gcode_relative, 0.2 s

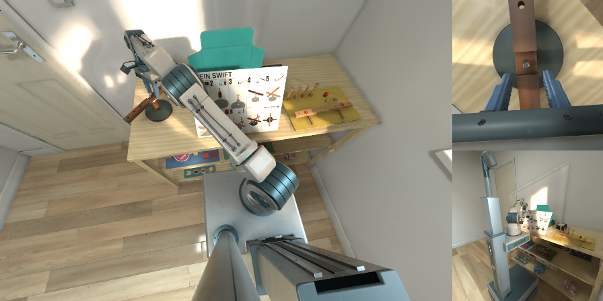R 607 437 117, -17 14 -98, 63 78 0, 42. Base. Head -7 65. Camera -16 143 687, 41 -5 -91, -12 -99 0

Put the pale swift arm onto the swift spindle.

G91 G1 X-1.6 Y-12.4 Z47.7 A0.0 B0.1 C-0.5 S42.4
